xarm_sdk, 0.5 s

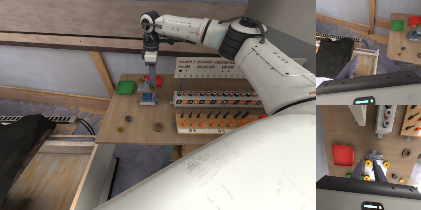R 584 -226 129, 0 0 -100, -86 51 0, 36. L 450 310 325, 49 -9 -87, -17 -99 1, 85. Base. Head -26 50. Camera 139 -34 489, 57 -29 -77, -45 -90 0
right.set_servo_cartesian([583.6, -225.7, 129.4, -179.9, -0.1, -120.4])
right.set_gripper_position(237)
left.set_servo_cartesian([449.7, 310.3, 324.7, 179.6, -30.1, -9.4])
left.set_gripper_position(561)
base.move(0.0, 0.0, 0.0)
head.move(-26.5, 50.1)

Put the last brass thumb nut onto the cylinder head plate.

right.set_servo_cartesian([583.8, -225.3, 178.2, -179.8, 0.0, -120.2])
left.set_servo_cartesian([449.8, 310.2, 324.7, 179.6, -30.1, -9.5])
base.move(0.1, 0.0, 0.0)
